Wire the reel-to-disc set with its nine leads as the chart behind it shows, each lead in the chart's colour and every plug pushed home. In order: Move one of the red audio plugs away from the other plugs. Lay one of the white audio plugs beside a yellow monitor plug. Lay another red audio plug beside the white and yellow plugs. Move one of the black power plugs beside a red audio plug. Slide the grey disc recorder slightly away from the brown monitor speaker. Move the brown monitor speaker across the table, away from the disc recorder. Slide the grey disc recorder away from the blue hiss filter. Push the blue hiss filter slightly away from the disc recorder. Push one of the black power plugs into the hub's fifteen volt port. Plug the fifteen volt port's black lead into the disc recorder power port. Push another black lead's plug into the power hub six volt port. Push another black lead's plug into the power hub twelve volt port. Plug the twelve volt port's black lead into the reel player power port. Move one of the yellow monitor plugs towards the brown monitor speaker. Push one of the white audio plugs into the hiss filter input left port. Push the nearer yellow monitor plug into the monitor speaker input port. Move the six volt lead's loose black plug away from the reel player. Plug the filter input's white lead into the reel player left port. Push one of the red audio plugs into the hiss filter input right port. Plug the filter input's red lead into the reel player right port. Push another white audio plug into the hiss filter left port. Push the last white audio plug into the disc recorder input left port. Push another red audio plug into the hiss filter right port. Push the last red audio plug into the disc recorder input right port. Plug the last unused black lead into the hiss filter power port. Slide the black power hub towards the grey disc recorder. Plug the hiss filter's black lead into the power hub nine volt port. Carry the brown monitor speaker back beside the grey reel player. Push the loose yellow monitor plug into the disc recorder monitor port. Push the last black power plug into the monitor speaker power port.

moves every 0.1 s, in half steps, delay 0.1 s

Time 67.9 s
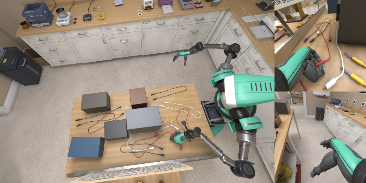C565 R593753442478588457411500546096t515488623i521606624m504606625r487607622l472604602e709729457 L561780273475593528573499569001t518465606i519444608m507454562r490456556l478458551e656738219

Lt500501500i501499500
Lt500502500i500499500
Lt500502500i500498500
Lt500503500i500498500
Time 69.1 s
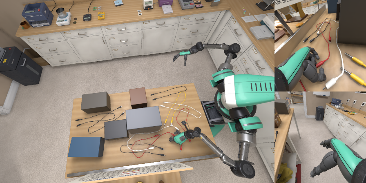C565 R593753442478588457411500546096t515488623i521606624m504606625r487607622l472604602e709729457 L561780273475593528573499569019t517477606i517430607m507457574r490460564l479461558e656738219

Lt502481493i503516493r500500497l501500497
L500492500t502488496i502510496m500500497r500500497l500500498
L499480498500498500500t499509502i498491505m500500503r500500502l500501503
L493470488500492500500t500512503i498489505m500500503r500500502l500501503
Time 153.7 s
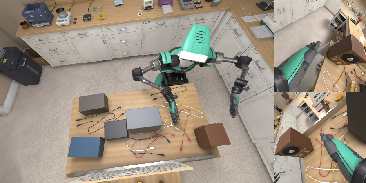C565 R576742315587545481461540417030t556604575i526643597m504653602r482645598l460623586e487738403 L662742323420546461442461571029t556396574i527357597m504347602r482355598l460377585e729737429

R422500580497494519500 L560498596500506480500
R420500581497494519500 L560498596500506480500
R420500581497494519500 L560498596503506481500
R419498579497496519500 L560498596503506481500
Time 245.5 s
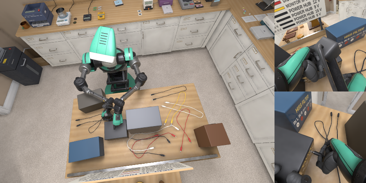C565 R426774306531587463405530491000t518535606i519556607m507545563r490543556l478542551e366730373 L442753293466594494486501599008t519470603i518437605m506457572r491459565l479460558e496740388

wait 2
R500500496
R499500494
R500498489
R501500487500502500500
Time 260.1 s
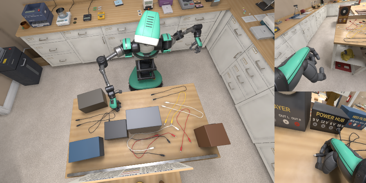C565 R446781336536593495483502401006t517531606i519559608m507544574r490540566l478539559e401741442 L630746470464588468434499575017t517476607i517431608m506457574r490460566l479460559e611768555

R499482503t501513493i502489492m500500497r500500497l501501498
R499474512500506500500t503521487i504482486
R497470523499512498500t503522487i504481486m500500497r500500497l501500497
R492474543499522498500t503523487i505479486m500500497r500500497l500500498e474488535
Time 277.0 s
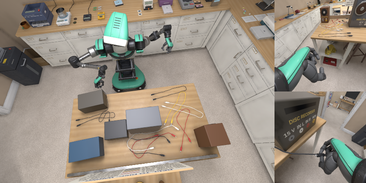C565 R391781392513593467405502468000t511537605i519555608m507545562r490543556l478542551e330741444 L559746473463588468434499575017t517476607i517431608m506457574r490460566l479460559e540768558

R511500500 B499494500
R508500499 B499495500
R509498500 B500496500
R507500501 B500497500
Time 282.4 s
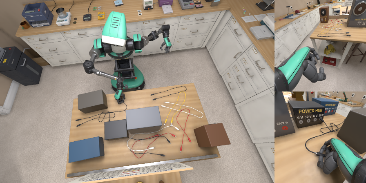C565 R452780351534589470432501427000t514536605i519556608m507545562r490543556l478542551e375732420 L555746473464588468434499575017t517476607i517431608m506457574r490460566l479460559e537768558

R500500500
hold
hold
hold
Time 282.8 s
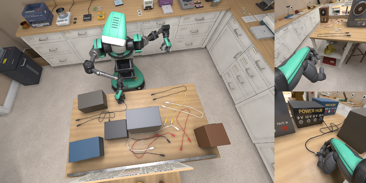C565 R452780351534589470432501427000t514536605i519556608m507545562r490543556l478542551e375732420 L555746473463588468434499575017t517476607i517431608m506457574r490460566l479460559e537768558

R500500500
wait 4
Rt505516492i503484489m500499503r500499502l500499501
Rt503501498i500500497m500499506r500498506l501499503
Rt503492502i499511499m500498509r500496507l501498507
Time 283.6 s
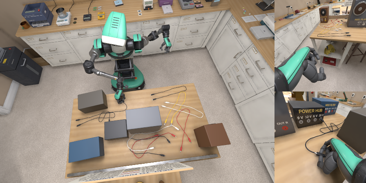C565 R452780351534589470432501427000t515536606i519556608m507545563r490543556l478542551e375732420 L555746473464588468434499575017t517476607i517431608m506457574r490460566l479460559e537768558

Rt502490501i498512499m500500506r500498507l500499504
Rt501489501i498511500m499500506
Rt500496500i499504501r500500502l500500502
Ri500500501r500500502
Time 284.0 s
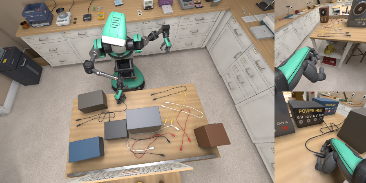C565 R452780351534589470432501427016t517525606i517569607m506543573r490540565l478540557e375732420 L555746473464588468434499575017t517476607i517431608m506457574r490460566l479460559e537768558

Rm500500501
Rt500501500
Rl500499501
hold
R500498500
R499494498l501500500
R496486502
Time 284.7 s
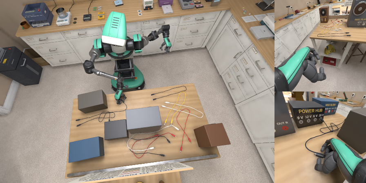C565 R452780351534589470432501427015t517526607i517568608m506543574r490540566l478539559e375732420 L555746473464588468434499575017t517476607i517431608m506457574r490460566l479460559e537768558

R491474508499500498500
R482466514498500496500
R479470518497500497500
R481480517497500497500
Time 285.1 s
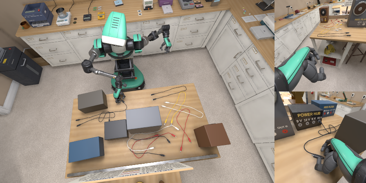C565 R449775353535588469432502427015t517526607i517568608m506543574r490540566l479539559e373730421 L556746473463588468434499575017t517476607i517431608m506457574r490460566l479460559e537768558

R490490511
hold
hold
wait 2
R503506497500498500500
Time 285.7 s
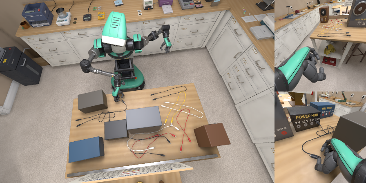C565 R448773355536587468432502427015t517526607i517568608m506543574r490540566l479539559e369729422 L555746473463588468434499575017t517476607i517431608m506457574r490460566l479460559e537768558

R507512495
R511522491500496500500
R513528490500496500500
R511530491500496500500e509510496
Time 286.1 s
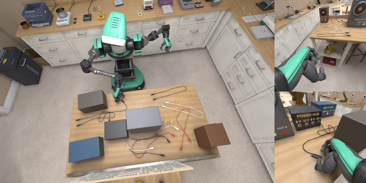C565 R449775354537587469433502426015t517526607i517568608m506543574r490540566l479539559e370730421 L555746473464588468434499575017t517476607i517431608m506457574r490460566l479460559e537768558

R508524494e507508497
R505516498e504506498
R504510498e504500500
Re503498501
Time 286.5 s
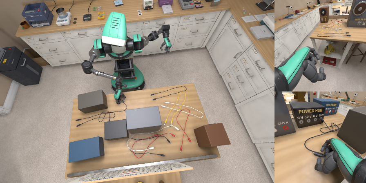C565 R451781352537588469434502425015t517526607i517568608m506543574r490540566l479539559e372733420 L555746473463588468434499575017t517476607i517431608m506457574r490460566l479460559e537768558

R500504500
hold
Ri500499500
Rt500503500i500497500
R500500500t500505500i500495500
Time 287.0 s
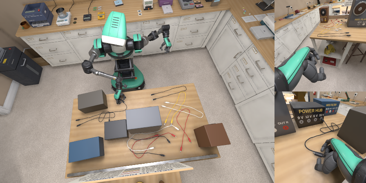C565 R451781352537587469434501425014t517527606i517567607m506543574r490540566l479539559e372732420 L555746473464588468434499575017t517476607i517431608m506457574r490460566l479460559e536768558

R500498500
Ri501495500
Ri501495500
Rt500501500i500495500
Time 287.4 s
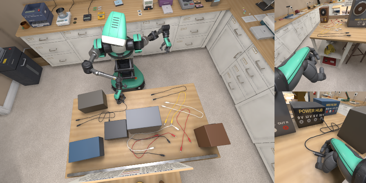C565 R451781352537588469434502425007t517531607i518562608m506543574r490540566l479539559e372732420 L555746473464588468434499575017t517476607i517431608m506457574r490460566l479460559e536768558

Rt500502500i500495500
R500498500t500503500i500495500
Rt500499500i501495500
R500492500i501494500
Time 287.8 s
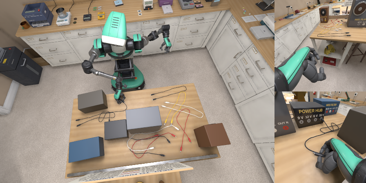C565 R451780352537587469434502425003t517533607i518558609m506543574r490540566l479539559e372732420 L555746473464588468434499575017t517476607i517431608m506457574r490460566l479460559e536768558

R501486502i501494499
R500476500
R498472501t501511495i502490493m500500499r500501498l500500499
R498474501t502521489i504482486m500500497r500500497l500500498
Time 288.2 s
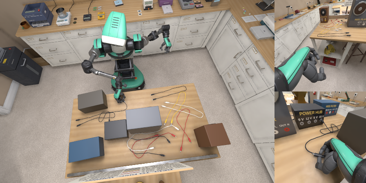C565 R451777352537587469434502425004t517530607i519555610m506543574r490540566l479539559e372731421 L555746473464588468434499575017t517476607i517431608m506457574r490460566l479460559e536768558

R500480500t503527483i505476479r500500497l501500497
R500490500t503526483m500500497r500500497
Rm500500497r500500497l501501497
Ri506475479m500500497r500500497
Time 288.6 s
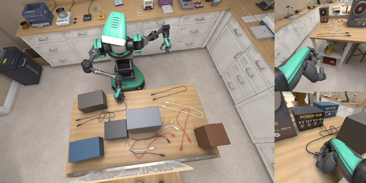C565 R451774352537587469434502425000t518534606i519555609m506543571r490540563l479539556e372730421 L555746473464588468434499575017t517476607i517431608m506457574r490460566l479460559e536768558

Rt503526483m500500497r500500497l500500498
R499500503m500500497r500500497l500500498
R490498513500504500500
R481496526500510500500t503526482m500500497r500501498l500501498
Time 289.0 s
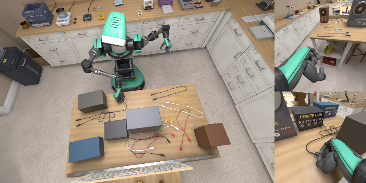C565 R451774353537587469434502425000t518534607i519555609m506544567r490540559l479540553e372730421 L555746473464588468434499575017t517476607i517431608m506457574r490460566l479460559e536768558

R465494546500516500500
R456494563501522502500e465486511
R446492572501526502500m500501498r499501499l500501499e464480513
R445494574501528502500e466486513
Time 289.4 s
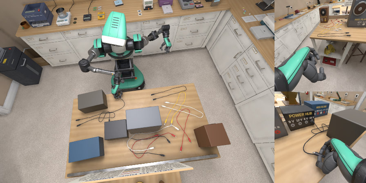C565 R443773363533587464425501434000t518534607i518555609m506544564r490541558l479541552e366728422 L555746473463588468434499575017t517476607i517431608m506457574r490460566l479460559e536768558

R443492575503528501500e464490513
R443494573503526501500r500501499e471492513
R436494563503526501500e465494515
R429496548501526502500e460496518
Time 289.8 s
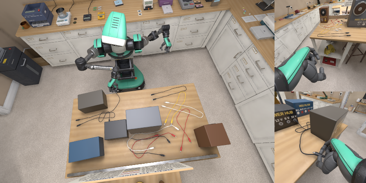C565 R431772378525588459414501449000t518534607i518555609m506545563r490542557l478541551e359726425 L555746473463588468434499575017t517476607i517431608m506457574r490460566l479460559e537768558

R418498532501524502500
R411502517501522502500
R407502512501522502500
R408502510501522502500e443510534
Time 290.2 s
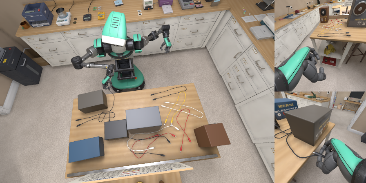C565 R411771384517588455406501466000t518534607i518555609m506545563r490542556l478541551e345727431 L555746473463588468434499575017t517476607i517431608m506457574r490460566l479460559e536768558

R422504501501520502500e454508529
R440504493501516502500e468504523
R466504487
R486500484500504500500
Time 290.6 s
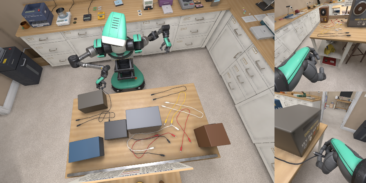C565 R398772383511588454403500476000t518534607i518555609m506545563r490542556l478541551e338729436 L555746473463588468434499575017t517476607i517431608m506457574r490460566l479460559e537768558

R498504490
hold
hold
hold
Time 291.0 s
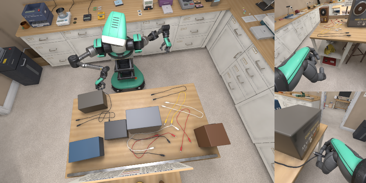C565 R397773381511588454403500477000t518534607i518555609m506545563r490542556l478541551e338729436 L555746473464588468434499575017t517476607i517431608m506457574r490460566l479460559e536768558

hold
L490488491498502501500
L479474481498504501500
L463454466496508500500
L449442454494512501500
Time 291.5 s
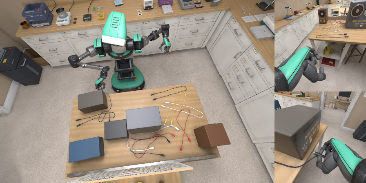C565 R397772381511588454403500477000t518534607i518555609m506545563r490542556l478541551e338729436 L553742470463587468435500576017t517476607i517431608m506457574r490460566l479460559e538766557

L439442446492514501500e553464453
L432452440492514501500
L427472434492514501500
L421488430493514503500
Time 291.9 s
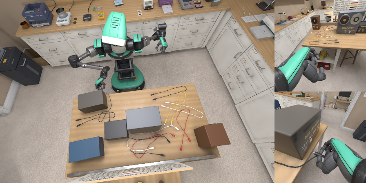C565 R398773381511588454403500477000t518534607i518555609m506545563r490542556l478541551e338729436 L539731458460585468443504582017t517476607i517431608m506457574r490460566l479460559e549758549

L419498429491514504500
L419500429491514504500e534474448
L420500428491514504500
L419500429491512504500
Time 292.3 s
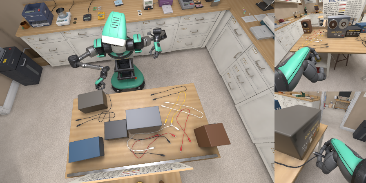C565 R397772381511588454403500477000t518534607i518555609m506545563r490542556l478541551e338729436 L522730443454583468452507587017t517476607i517431608m506457574r490460566l479460559e557752539

L418502427491512504500
L418500427490514502500
L420500426491514504500
L420500428491514504500
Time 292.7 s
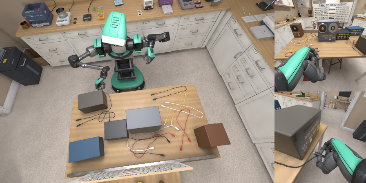C565 R397773381511588454403500477000t518534607i518555609m506545563r490542556l478541551e338729436 L503730425449580468461512591017t517476607i517431608m506457574r490460566l479460559e565742518

L420500428491514504500
L420498426491514504500
L420500426491514504500
L420500426491514504500e485488395
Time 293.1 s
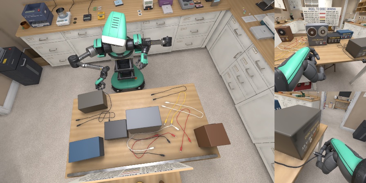C565 R397772381511588454403500477000t518534607i518555609m506545563r490542556l478541551e338729436 L488730412444577470470515594017t517476607i517431608m506457574r490460566l479460559e566739500

L420498426492514506500e476488401
L420498426492512506500e469488404
L420498426492512506500
L419498424492514506500
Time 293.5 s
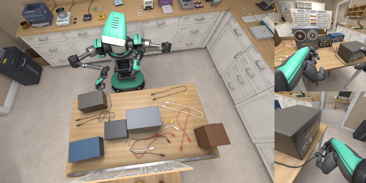C565 R397772381511588454403500477000t518534607i518555609m506545563r490542556l478541551e338729436 L468730394438574472480520596017t517476607i517431608m506457574r490460566l479460559e559736473

L421500423492514506500
L421500423492514506500
L421500423492512506500e442498427
L421498423492512506500e441496434
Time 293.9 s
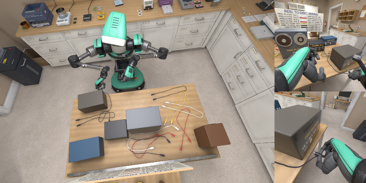C565 R397773381511588454403500477000t518534607i518555609m506545563r490542556l478541551e338729436 L453730380433571476489523597017t517476607i517431608m506457574r490460566l479460559e551737460

L421498425492514506500
L421500423493514505500
L421500423493512505500
L421500423492512506500
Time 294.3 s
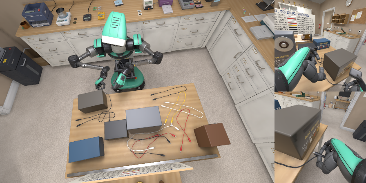C565 R397773381511588454403500477000t518534607i518555609m506545563r490542556l478541551e338729436 L436729365429567481499526596017t517476607i517431608m506457574r490460566l479460559e537737446

L421500423492514506500
L422502423492514508500e405502457
L422506423494512507500
L425512424492512508500
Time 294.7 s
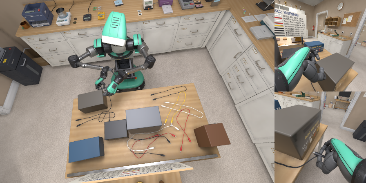C565 R397772381511588454403500477000t518534607i518555609m506545563r490542556l478541551e338729436 L418730350424563486508530595017t517476607i517431608m506457574r490460566l479460559e518738435

L436522434493510505500
L453532448495506504500
L476532469496502502500
L494528485496500502500
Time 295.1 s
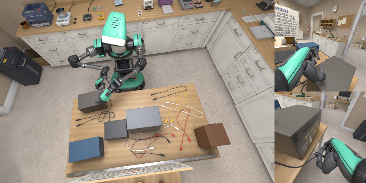C565 R397773381511588454403500477000t518534607i518555609m506545563r490542556l478541551e338729436 L405736338421561491515533593017t517476607i517431608m506457574r490460566l479460559e494742431

L502514495
hold
hold
L502500499
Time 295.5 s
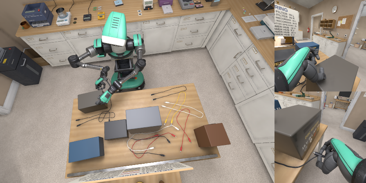C565 R397773381511588454403500477000t518534607i518555609m506545563r490542556l478541551e338729436 L405738337421560490514534593017t517476607i517431608m506457574r490460566l479460559e494743431

L502506499
L502510499
L501514502
L501514502
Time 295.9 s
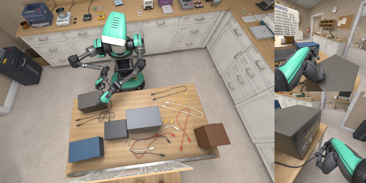C565 R397773381511588454403500477000t518534607i518555609m506545563r490542556l478541551e338729436 L405739337421560490514534593017t517476607i517431608m506457574r490460566l479460559e495744431

L500514500
L500512500
L498516501t499500500
L498518501t498500500
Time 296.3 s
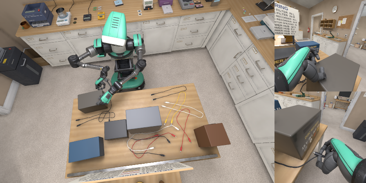C565 R398772381511588454403500477000t518534607i518555609m506545563r490542556l478541551e338729436 L406741337421560490514534593016t519475606i517431608m506457574r490460566l479460559e495745431

L497520499t497501500
hold
L495518498t495503501
Lt494504501
Lt493505501
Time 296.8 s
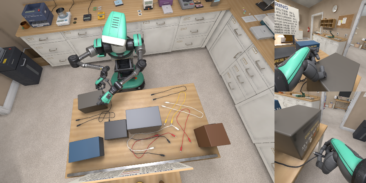C565 R398772382511588454403500477000t518534607i518555609m506545563r490542556l478541551e338729436 L406742338421560490514533593014t521473606i517431608m506457574r490460566l479460559e496745431

Lt492505501
R498500496 Lt491506501
R499500492503500501500 L494522496t491506501
R499500487 Lt491507501
R501500487504500500500 Lt490507501
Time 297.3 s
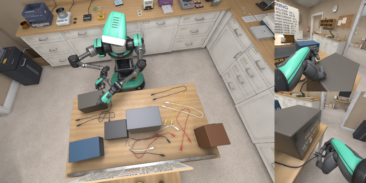C565 R397772381511588454403500477000t518534607i518555609m506545563r490542556l478541551e338729436 L406742338421560491514533593014t520473606i517431608m506457574r490460566l479460559e495745431

R500500485
R500500485504498500500 L495524498t489508501
R498500486 Lt489508501
R498500486505500502500 Lt489509501
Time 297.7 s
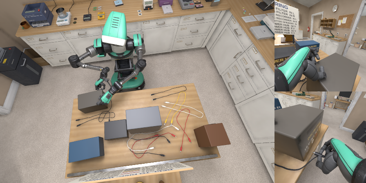C565 R398772379511589456403500477000t518534607i518555609m506545563r490542556l478541551e339729435 L406742338421560491514533593014t519473606i517431608m506457574r490460566l479460559e495745431

R500500485 Lt488509500
R500500485504500500500 Lt488510500
R500500485504498500500
R500500485 Lt489511501
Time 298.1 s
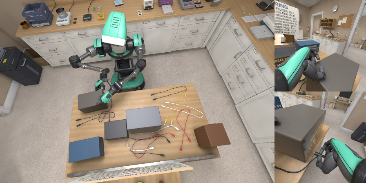C565 R397772376510591459403500477000t518534607i518555609m506545563r490542556l478541551e340729434 L406741338421560491514533593014t518473605i517431608m506457574r490460566l479460559e495745431

R501502487503500501500 L498526496t490511500
R501502488503500501500 L498524496t491510500
R502500490 Lt492509499
R502500490 L498524496t492510500
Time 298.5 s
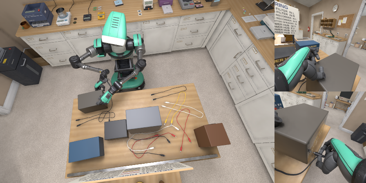C565 R398772374510592461403500476000t518534607i518555609m506545563r490542556l478541551e342729433 L405741338421560491514533594015t517474606i517431608m506457574r490460566l479460559e495745431

R500500491 Lt493509499
R500500489 Lt494510501
R501500488 Lt495510500
R501502497 Lt496511501
